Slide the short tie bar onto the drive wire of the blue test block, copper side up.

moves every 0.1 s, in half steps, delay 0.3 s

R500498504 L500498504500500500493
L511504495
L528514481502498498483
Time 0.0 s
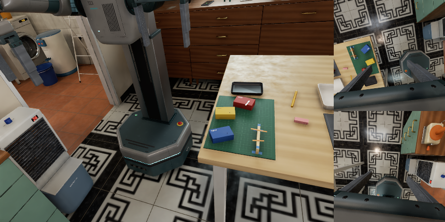C537 R377560390500600500410500544128e328503460 L489555407500600500410500544128e559486455

L552528461506496499500
R500498502 L572542445508494497489
L585552435510492497500
L592560431511492495489
R498498504 L594564432511492495500
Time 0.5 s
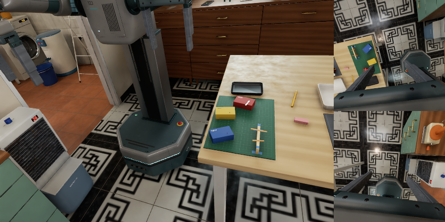C537 R377560391500600500410500544128e329503460 L494558403500600502410499543099e560489455

L592568433509492495489
L589570435509492495500
L589574435509492495489
L587576437509492495500
L585580437509492495493
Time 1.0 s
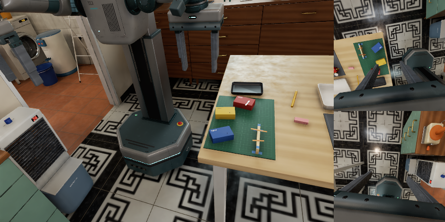C537 R377560391500600500410500544128e328503460 L513571387502599511407497537077e562499450

L583582438507492493500
L581586440507492493500
L576588444509492493500
L572590445509492495500e427516414
L564588450507494495500e417518409
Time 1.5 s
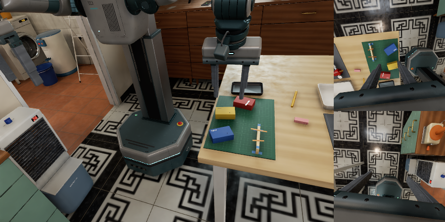C537 R377560390500600500410500544128e328503460 L532589373504598520405498531059e557503441

L553578457505494494500e422528417
L540564468505496494500e435540433
L528548479502496496500
L515530488
hold
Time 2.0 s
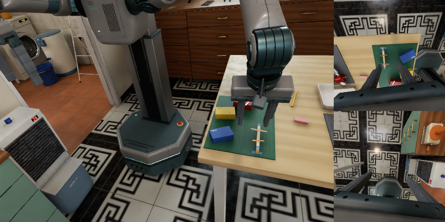C537 R377560390500600500410499544128e328503460 L546607362506596527403499526059e543507424

hold
hold
hold
hold
hold
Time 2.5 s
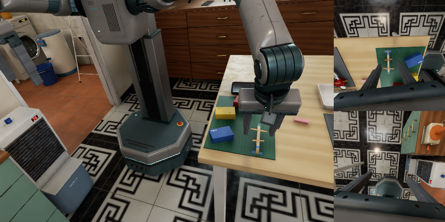C537 R377560391500600501410500544128e328503460 L549613360507596528403499524059e538512419

hold
hold
L499492506
hold
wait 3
L502510504500498498486
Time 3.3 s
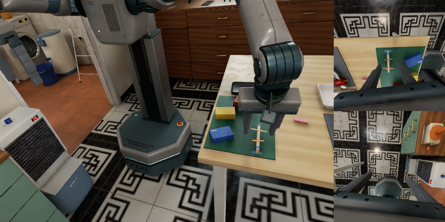C537 R377560391500600501410500544128e328503460 L549612360507596528403500524059e538512419

L504520504
L504528504500498500500
L502528504500498500500
L502522504
L500514504
L498506504
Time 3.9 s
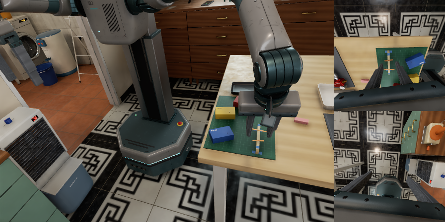C537 R377560391500600501410500544128e328503460 L549615360507596528403500524045e538513418

hold
hold
hold
L500496502500500500460
L500496502500500500460
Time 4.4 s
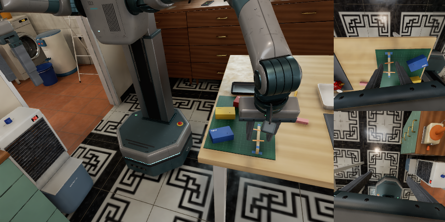C537 R377560391500600501410500544128e328503460 L550619360507596529403500523045e537516417

L500496504500500500469
hold
hold
hold
L496486504
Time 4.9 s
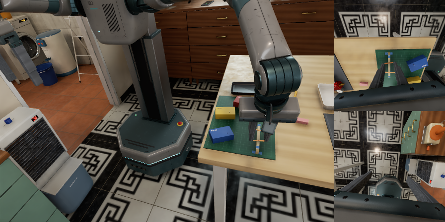C537 R377560390500600501410500544128e328503460 L550619360507596529403500523031e537516417

L491476507500498500500
L472466517500492500500
L453464529500488500500
L429470541500486500500
L416482549500484500500
L417498547500484500500e503470512
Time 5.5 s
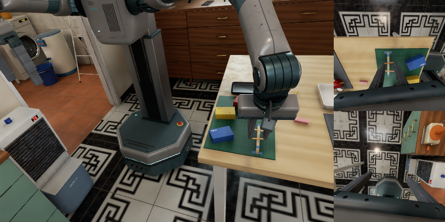C537 R377560390500600501410500544128e328503460 L548617361506596529402500521031e538514418

L427508543500484502500e496480502
L448514531502486502500e490492495
L468514521502490502500e493504493
L485508510500494500500
L493502505
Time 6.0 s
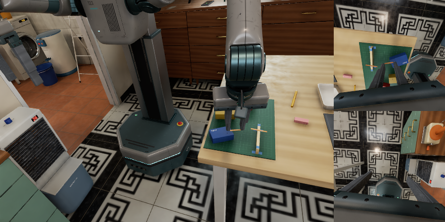C537 R377560391500600501410500544128e328503460 L533614369504596529401501511031e541505423

hold
hold
hold
L500500502
L500502502
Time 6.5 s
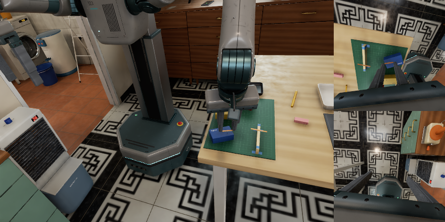C537 R377560391500600501410500544128e328503460 L529616372502596529400500506031e541505423

L500504502
L500504502
hold
L498500502
L500498504
L500498504
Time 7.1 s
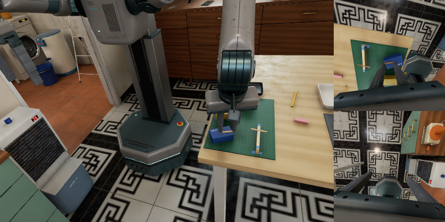C537 R377560391500600501410500544128e328503460 L529617371502596529400500506031e540506423

hold
L500498504
hold
L500500504
hold
hold
L498498502
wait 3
L500498504
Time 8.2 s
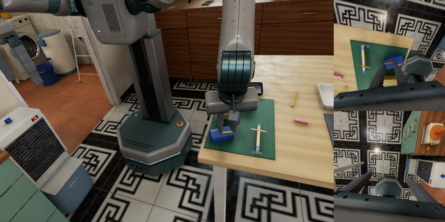C537 R377560391500600501410500544128e328503460 L529618371502596529400500506031e540506422

hold
hold
hold
L500498504
L500500504
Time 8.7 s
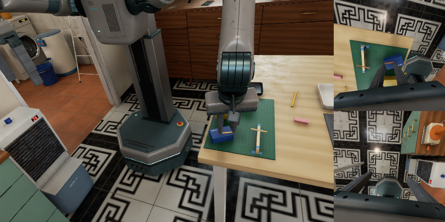C537 R377560391500600501410500544128e328503460 L528618371502596529400500506031e540506422

hold
L500500504
L500500502
L500500502
L500500502
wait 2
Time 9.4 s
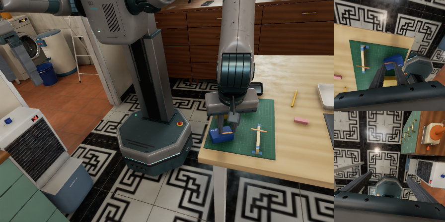C537 R377560391500600501410500544128e328503460 L529619372502596529400500506031e540506422

L500498504500500500513
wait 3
L500494504
L500486504
L500470504500500500505
L497450506
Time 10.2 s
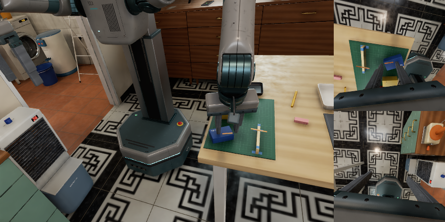C537 R377560391500600501410500544128e328503460 L529619371502596529400500506044e540507422

L495430510500500500515
L492412519
L489404525500500500510
L489408531e513454534
L491424527e505460525
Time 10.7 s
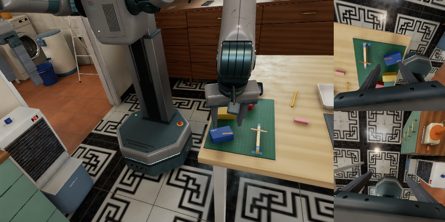C537 R377560390500600501410500544128e328503460 L528611372502596529400500506064e542503425

L491446523
L494466515
hold
hold
hold
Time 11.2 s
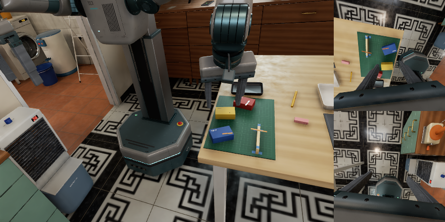C537 R377560391500600501410500544128e328503460 L526595377502596529400500506074e546494432

hold
hold
hold
hold
hold
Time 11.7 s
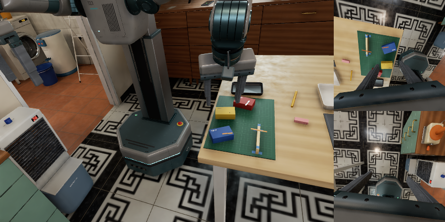C537 R377560391500600501410500544128e328503460 L526594378502596529400500506074e546493433

hold
hold
hold
hold
hold
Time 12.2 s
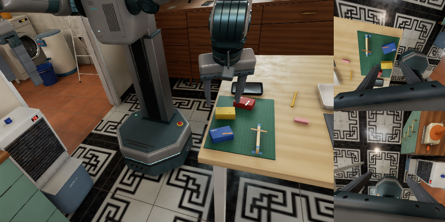C537 R377560391500600501410500544128e328503460 L526594378502596529400500506074e546493433

done
